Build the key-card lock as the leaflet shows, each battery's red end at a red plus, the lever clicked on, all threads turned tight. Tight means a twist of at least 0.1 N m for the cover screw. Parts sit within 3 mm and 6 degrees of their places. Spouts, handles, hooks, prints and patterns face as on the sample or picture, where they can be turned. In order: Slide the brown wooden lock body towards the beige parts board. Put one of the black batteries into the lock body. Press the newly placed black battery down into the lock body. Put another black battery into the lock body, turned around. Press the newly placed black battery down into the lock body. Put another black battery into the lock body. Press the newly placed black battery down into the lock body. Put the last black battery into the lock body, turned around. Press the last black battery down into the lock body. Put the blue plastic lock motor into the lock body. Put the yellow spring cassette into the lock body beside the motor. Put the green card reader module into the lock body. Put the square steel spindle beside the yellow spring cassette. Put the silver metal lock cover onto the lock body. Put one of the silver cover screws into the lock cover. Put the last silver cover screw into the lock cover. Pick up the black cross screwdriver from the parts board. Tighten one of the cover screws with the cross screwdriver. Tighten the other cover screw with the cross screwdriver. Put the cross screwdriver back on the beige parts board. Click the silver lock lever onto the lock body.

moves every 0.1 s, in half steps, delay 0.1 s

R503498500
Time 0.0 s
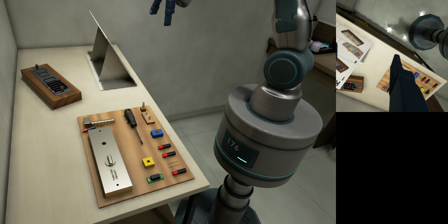C536 R505580514500600499564500423090e573482456

E510505
E535516
E569532
E598545
E613552
E606549
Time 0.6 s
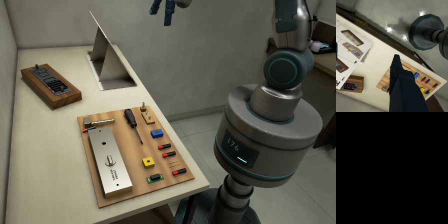C536 R505580514500600499564499423090e573482456

E580537
hold
hold
hold
hold
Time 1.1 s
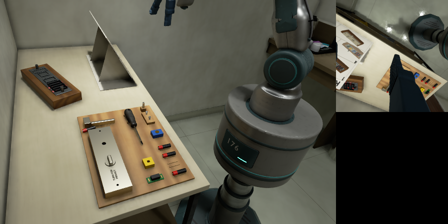C536 R505580514500600499564499423090e573482456

hold
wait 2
B499497500
B496488500
B491474500
B487460500
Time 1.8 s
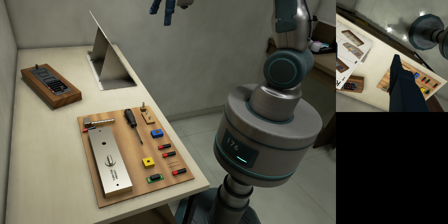C536 R504579514500600500564500423090e573482458

B483449500
B481442499
B479438499
B479439500
B481443500
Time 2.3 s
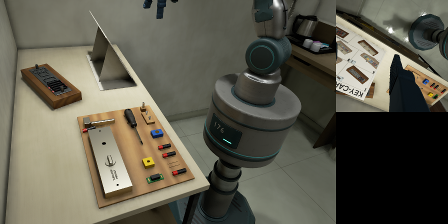C536 R496580537500600499564499423090e563482483

B484451500
B487461499
B491474500
hold
hold
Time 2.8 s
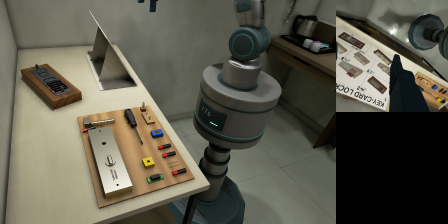C536 R487580562500600499564499423090e555482505

hold
hold
hold
hold
hold
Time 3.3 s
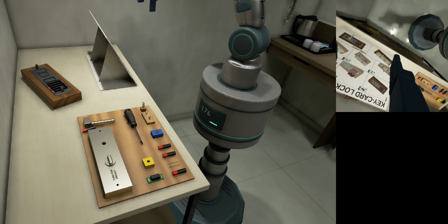C536 R486580563500600499564500423090e554482506

hold
R503502500
R503514500e497518503
R503532500e497536503
R503546500e497548503
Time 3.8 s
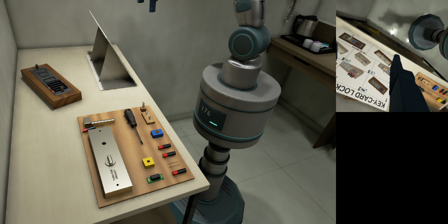C536 R486581563500600499564500423090e554483506

R503554500e493548505
R503548500e496546505
R503544500e497546503
R503540500e499546502
R504540498e499546502
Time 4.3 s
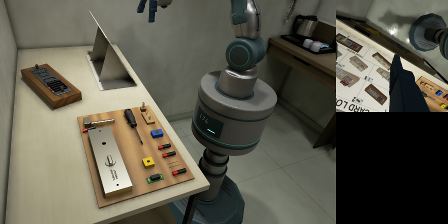C536 R486594563500600499564499423090e554495506

R504536498e500546500
R503524500e501540498
hold
hold
hold
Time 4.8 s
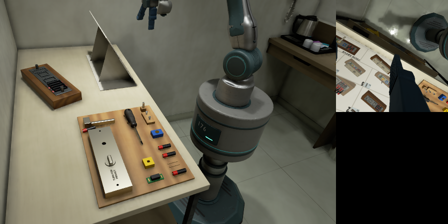C536 R486602563500600499564499423090e555504506

hold
hold
R496490492500502500460
R488478483499502502460
R471466466499504502460
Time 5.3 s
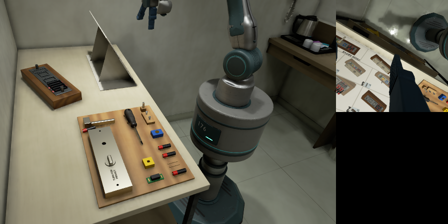C536 R486601563500600499563499423090e554504506

R453462450499508502460
R434464432498510503470
R421468419498510503500
R413480409498510503500
R409488407498510503500
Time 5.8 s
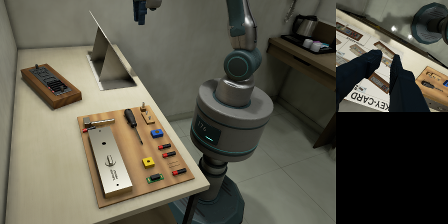C536 R472593549499600498558499419021e551504501

R410496405497510505500
R408496407497510505500
R409498405497510505500
R410498406495510504500
R411498407495510504500
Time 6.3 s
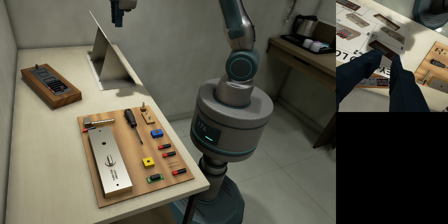C536 R449592525496600497550499414021e539508496

R410498407495510504500
R407498406497510505500
R408498407497510505500
R411504408496510505500
R414512410496510505500
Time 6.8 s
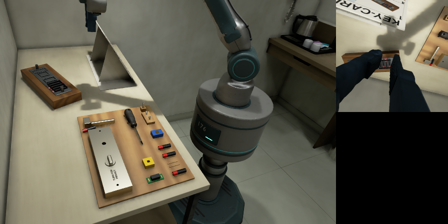C536 R425592501494600495542498409021e523518489

R419532416497508503500
R426552424497508503500
R439578437497508503500
R453596450496506505500
R466610464497504503500
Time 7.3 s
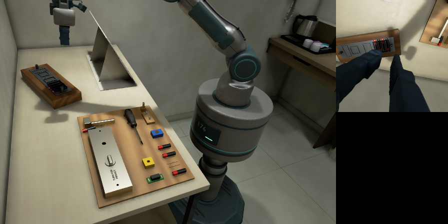C536 R405602481492599493535496406021e505535482

R475618474499504504500
R483618483499504504500
R492608487
R498586493499502502500
R499564496
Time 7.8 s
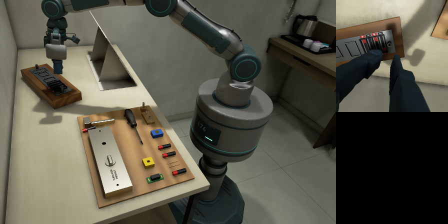C536 R398632474490599492532496405021e498546479

R501536498
R502518501
R504504501
hold
hold
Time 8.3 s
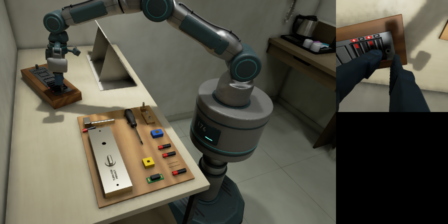C536 R398642474490599492531496405021e496550479

hold
hold
hold
R504494499
R506492500
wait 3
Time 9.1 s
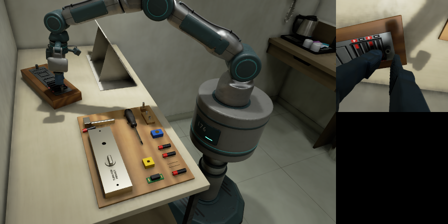C536 R398641474490599492531496405021e496549479

R504504501
R506512502
R508526502498500499500
R508536502
R507538504
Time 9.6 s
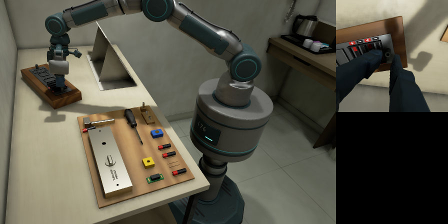C536 R399645474490599492531495405021e496550479

R504530501500500500500
R504518501
R502510501
hold
hold
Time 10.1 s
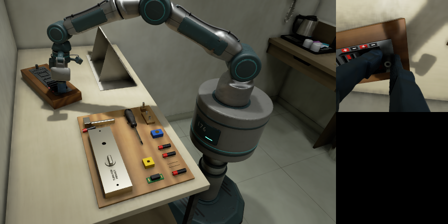C536 R399652475491599491531495405021e494553480

hold
R504498501500500500479
hold
hold
R503496499
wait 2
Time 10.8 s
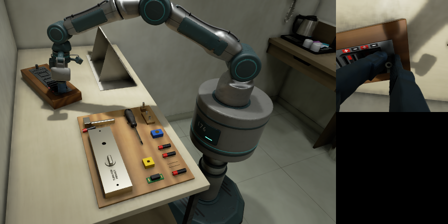C536 R399652475491599492531495405011e494553480

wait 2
R502496492
R503494484500502500500
R503494472500504500500
R505494458499506502500
R508492442
R508490429498504501500
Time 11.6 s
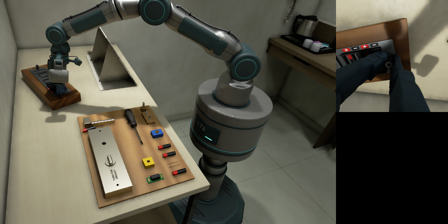C536 R398652473490599493529497404012e494553478

R507492425500506500500
R507492425
R510492426
R509492426
R509492428498496501500
